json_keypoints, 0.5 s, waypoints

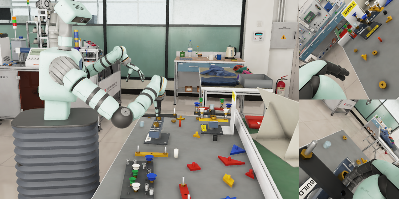R 481 -25 939, 1 1 -100, 27 96 2, 22, tips 13 21 104, 21 56 105, 6 56 105. L 400 412 1038, 0 0 -100, -98 17 0, 81, tips 13 10 103, 18 -89 104, 3 -90 105. Base. Camera 231 -1566 1382, 13 96 -23, 99 -13 1
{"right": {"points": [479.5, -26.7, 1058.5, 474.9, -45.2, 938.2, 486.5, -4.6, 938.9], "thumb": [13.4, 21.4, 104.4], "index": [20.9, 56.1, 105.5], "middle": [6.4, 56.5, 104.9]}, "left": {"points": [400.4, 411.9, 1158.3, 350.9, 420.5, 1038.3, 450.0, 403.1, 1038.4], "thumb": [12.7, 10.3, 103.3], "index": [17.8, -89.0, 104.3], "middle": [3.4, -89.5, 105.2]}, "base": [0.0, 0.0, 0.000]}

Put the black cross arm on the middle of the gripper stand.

{"right": {"points": [483.6, -23.2, 1054.0, 477.4, -36.7, 934.1, 485.2, -10.2, 933.9], "thumb": [16.4, 46.5, 95.4], "index": [18.7, 42.8, 101.4], "middle": [5.2, 43.9, 100.0]}, "left": {"points": [400.2, 412.3, 1158.3, 350.7, 420.8, 1038.3, 449.8, 403.4, 1038.3]}, "base": [-0.1, 0.0, 0.000]}
